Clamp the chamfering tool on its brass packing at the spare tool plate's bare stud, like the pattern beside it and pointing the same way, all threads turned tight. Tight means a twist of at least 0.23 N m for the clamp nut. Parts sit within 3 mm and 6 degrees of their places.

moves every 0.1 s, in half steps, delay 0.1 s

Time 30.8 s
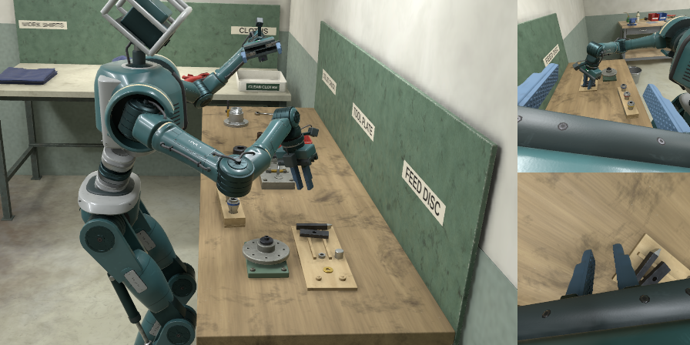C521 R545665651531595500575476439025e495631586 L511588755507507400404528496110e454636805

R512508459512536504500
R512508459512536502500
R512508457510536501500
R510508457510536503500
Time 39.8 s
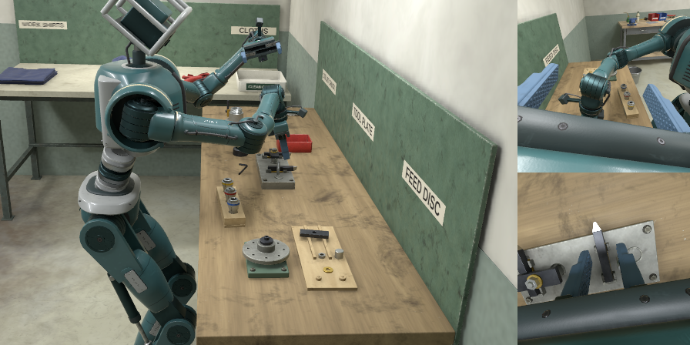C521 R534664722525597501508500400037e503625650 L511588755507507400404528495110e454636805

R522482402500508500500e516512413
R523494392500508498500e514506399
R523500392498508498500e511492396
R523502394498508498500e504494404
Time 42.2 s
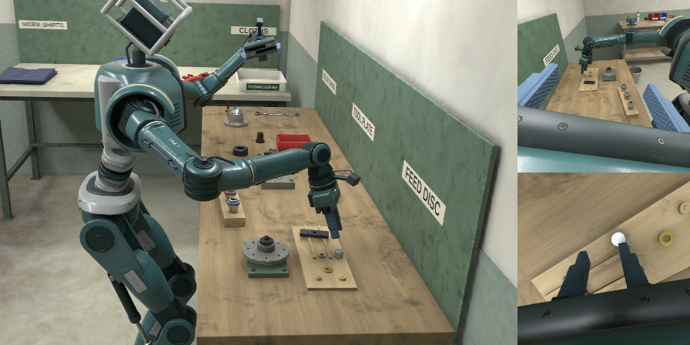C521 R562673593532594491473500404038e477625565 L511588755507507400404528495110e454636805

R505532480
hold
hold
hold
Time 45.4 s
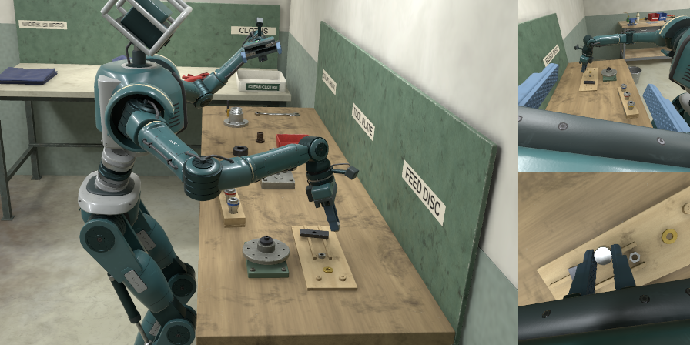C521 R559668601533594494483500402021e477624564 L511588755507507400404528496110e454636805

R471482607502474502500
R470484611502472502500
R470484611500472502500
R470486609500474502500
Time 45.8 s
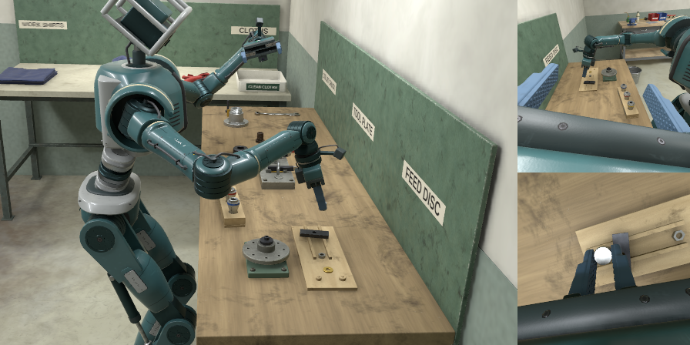C521 R553664623532595500502500400021e483625569 L511588755507507400404528496110e454636805

R470486609502474502500
R470490609502472502500
R470492609500472500500
R470492609500472500500
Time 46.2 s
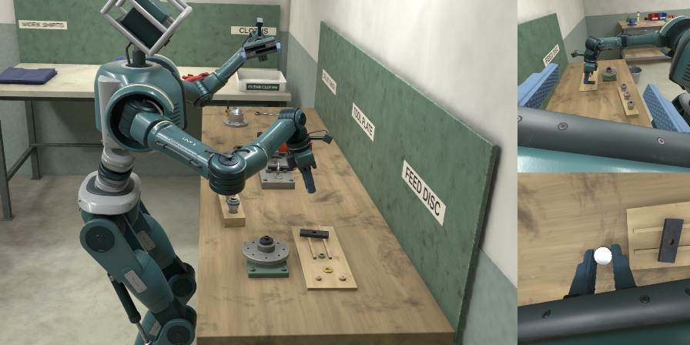C521 R547662646531595507521500402021e491626578 L511588755507507400404528496110e454636805

R470494609502474500500
R468498611502474500500
R468502611502472500500
R470504609500472498500
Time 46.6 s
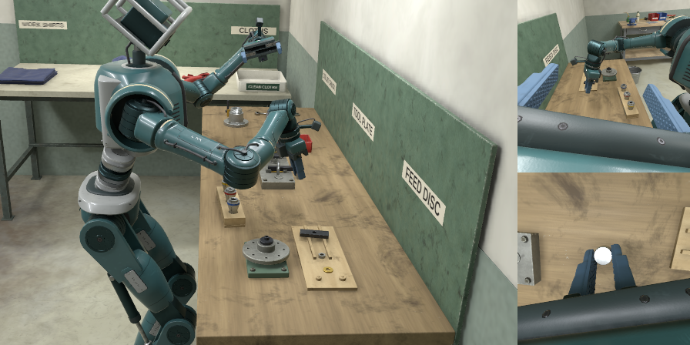C521 R540661669529595513539500408021e499627591 L511588755507507400404528496110e454636805

R470508609500472498500
R468510609502472498500
R468510609502472498500
R469510607502474498500
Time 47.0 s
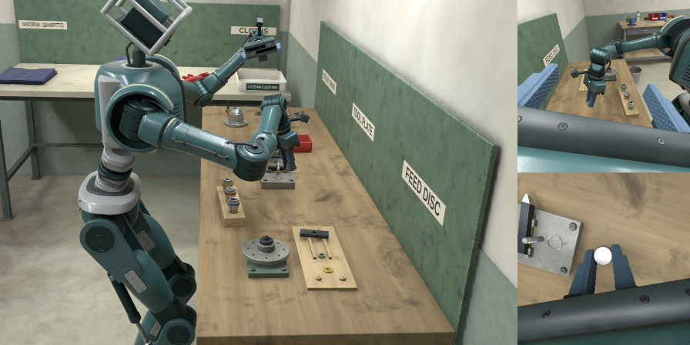C521 R534663691527595519557500418021e504629607 L511588755507507400404528496110e454636805

R472510601502476498500
R479514578502480498500
R485514550500486498500
R493510523
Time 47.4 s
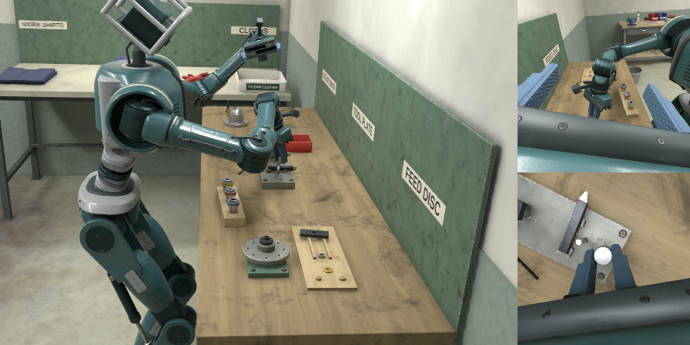C521 R528665709524594523569500428021e506629622 L511588755507507400404528496110e454636805

hold
R500500500
hold
R500502500
R500508500
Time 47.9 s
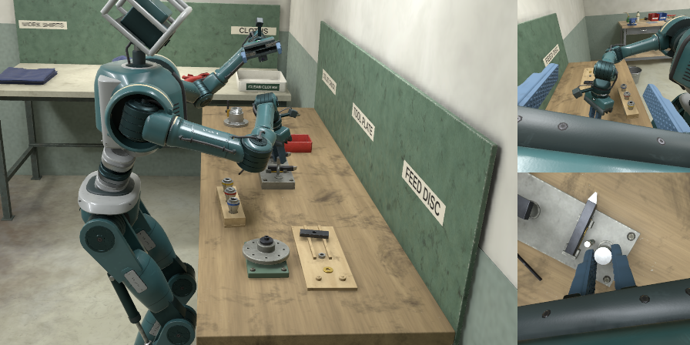C521 R528666711524594524570500429021e506630625 L511588755507507400404528496110e454636805

R498518498
R498530498
R500540500
R502540500
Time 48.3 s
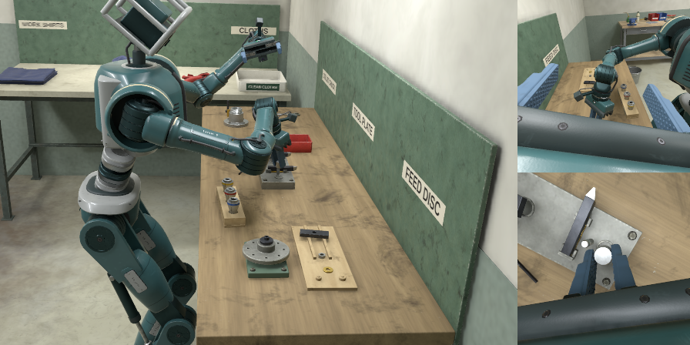C521 R527671711524594524570500429021e506631625 L511588755507507400404528496110e454636805

R500534500
R500520500
R500508500
hold
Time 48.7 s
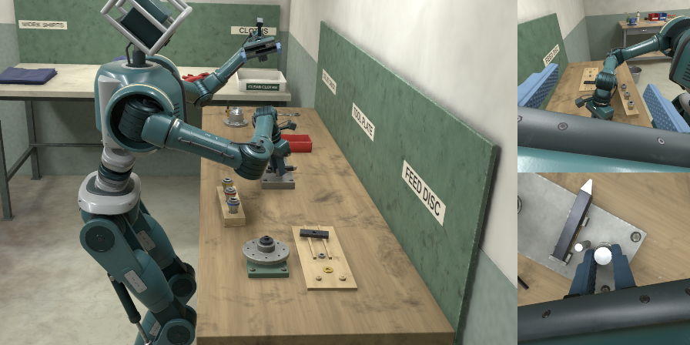C521 R528677711524594524570500429021e505635624 L511588755507507400404528496110e454636805

hold
R500502500
R498506500
R498510500
R500510500
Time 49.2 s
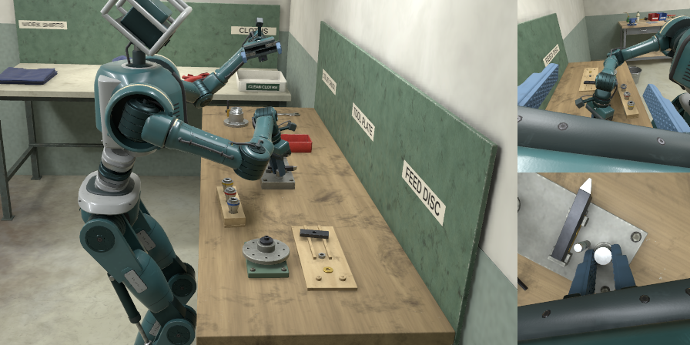C521 R527677711524594524570500429021e504635624 L511588755507507400404528496110e454636805

hold
R500502500
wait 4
R500502500
hold
hold
R500502500500500500510
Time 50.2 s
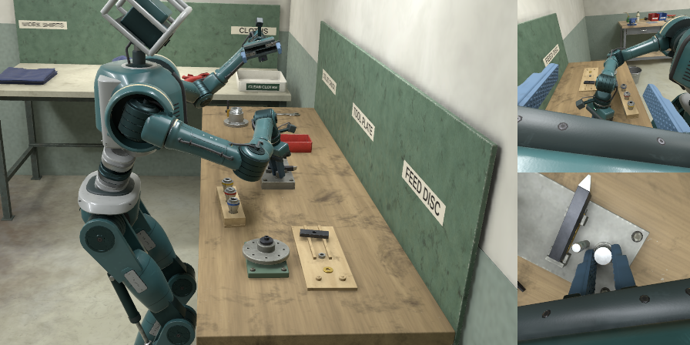C521 R527679711524594524570500429021e504636624 L511588755507507400404528496110e454636805

hold
hold
hold
R500486500
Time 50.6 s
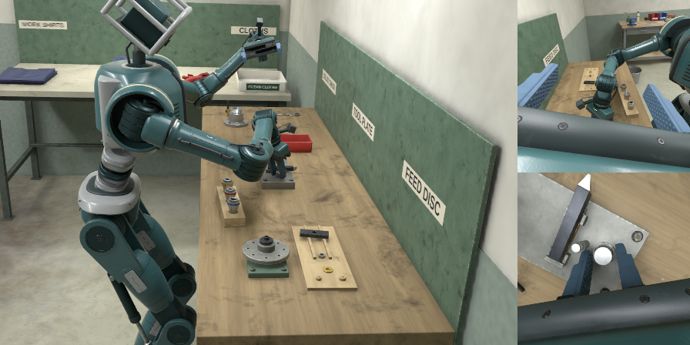C521 R527679711524594524570500429031e504636624 L511588755507507400404528496110e454636805

R500462500
R501434496500502500514
R502416486500504500500
R510422459500510502500
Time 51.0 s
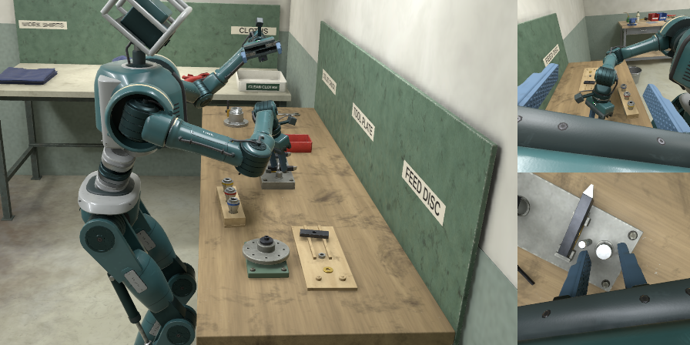C521 R527670711525594524570500428040e505633624 L511588755507507400404528495110e454636805

R517450424500520502500
R523480396499528504500
R526496389499530504500
R526502385497530504500
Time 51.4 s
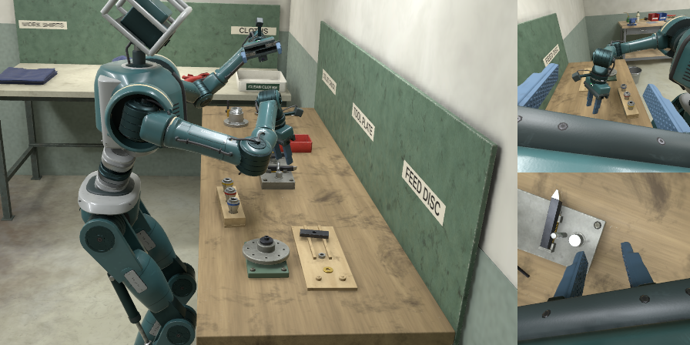C521 R531661694526594520558501419045e506628614 L511588755507507400404528496110e454636805

R526504385497530504500
R524506386497530504500
R524510384499530504500
R524510388500528502500
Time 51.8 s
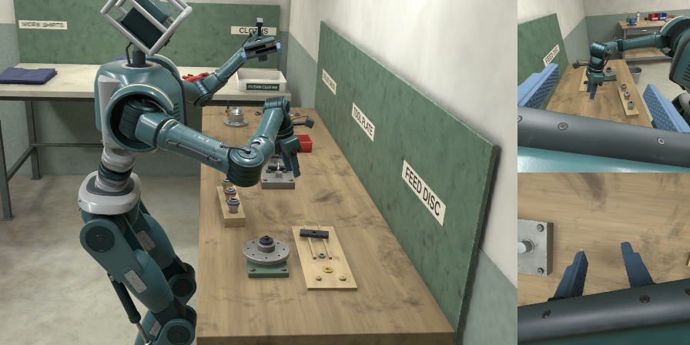C521 R537661670527595513540501408045e501628596 L511588755507507400404528495110e454636805

R526514385498530502500
R524516386498530502500
R524520384498530500500
R524522386498530500500
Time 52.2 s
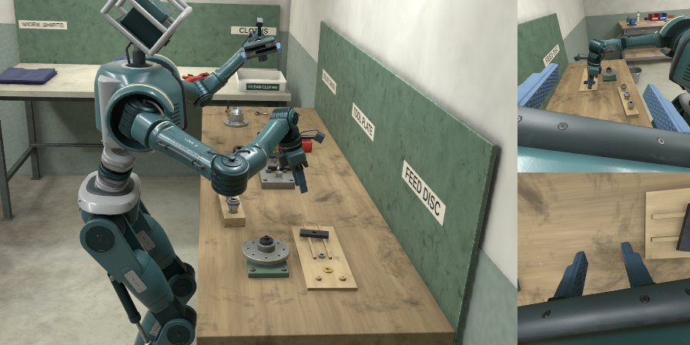C521 R542664647528596507519501402045e492628581 L511588755507507400404528495110e454636805

R524524388498530500500
R524528390500528500500
R523536392500528500500
R518540414498522500500
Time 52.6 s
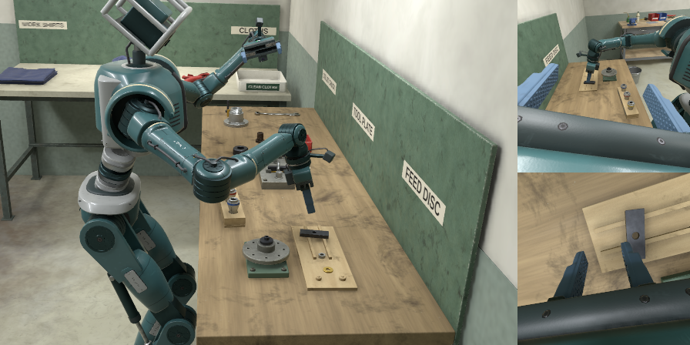C521 R547670624529596500499501400045e482628570 L511588755507507400404528495110e454636805

R511544449498514500500
R503534478
R501518494
hold
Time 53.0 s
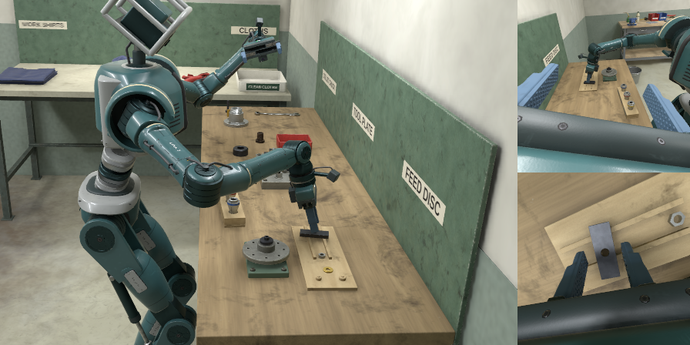C521 R549677614529596497490500401045e477629566 L511588755507507400404528495110e454636805

hold
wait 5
R500512500
R500524500
R500526500
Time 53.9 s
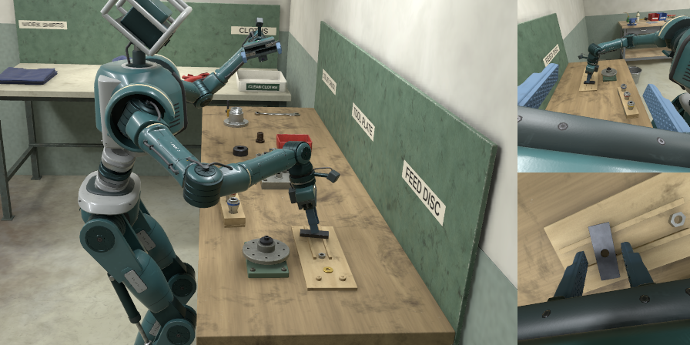C521 R549678614529596497490500401045e477629566 L511588755507507400404528496110e454636805

R500518500
hold
R500502500
R500500500
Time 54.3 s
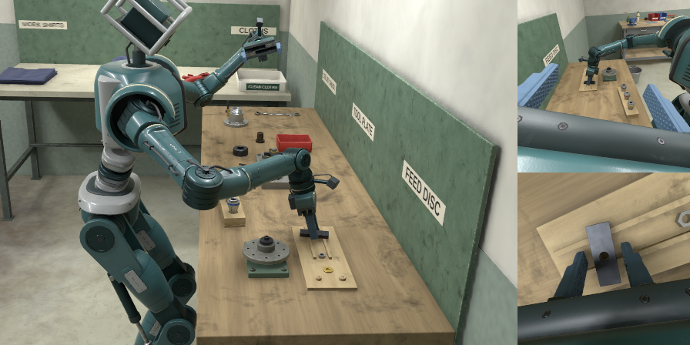C521 R549682614529596497490500401045e477631566 L511588755507507400404528496110e454636805

R500500500500500500476
hold
hold
hold
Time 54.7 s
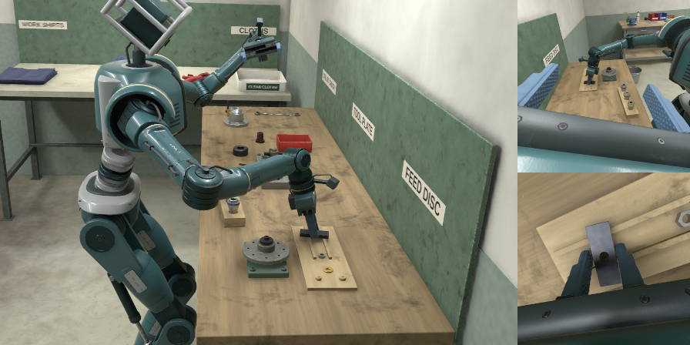C521 R549682614529596497490500401028e477631566 L511588755507507400404528496110e454636805

hold
hold
hold
R500500500500500500490
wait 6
R500478500
R499454504500498500500
R497430522500490500500e514470502
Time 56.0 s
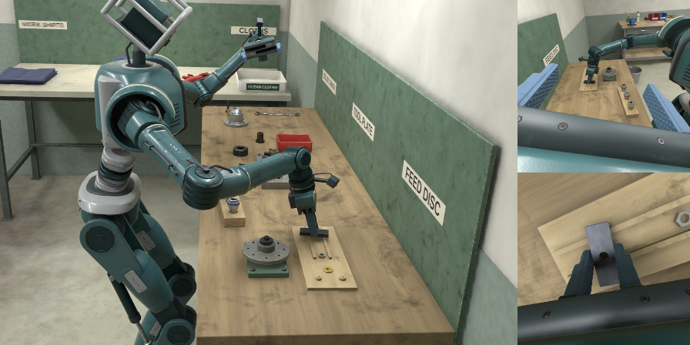C521 R549680614529596497490500401028e477630566 L511588755507507400404528496110e454636805

R492428543500480502500e521474509
R487444561499472504500
R486468571499466504500
R485482577497464504500
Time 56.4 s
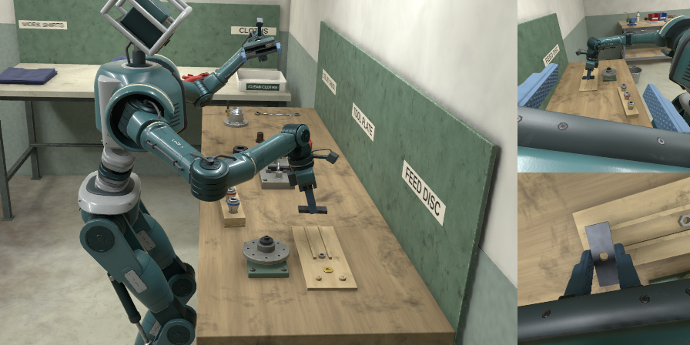C521 R547667624527596501505500400028e481626568 L511588755507507400404528496110e454636805

R485486579497464504500
R485488579499464504500
R485488577499464504500
R483488574499462504500
